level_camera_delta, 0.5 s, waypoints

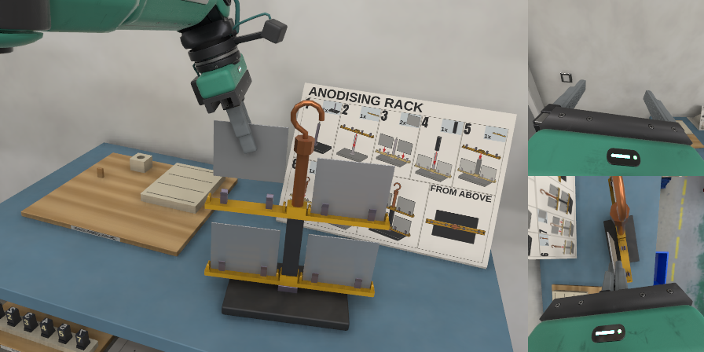R -5 266 622, 38 92 -4, -12 0 -99, 1. L -1193 -215 821, 41 7 91, 91 1 -42, 110. Base. Camera 529, 3 46 89, 100 -7 0

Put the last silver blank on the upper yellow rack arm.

R503496493500500500499 L500500501500500500500 B500500500
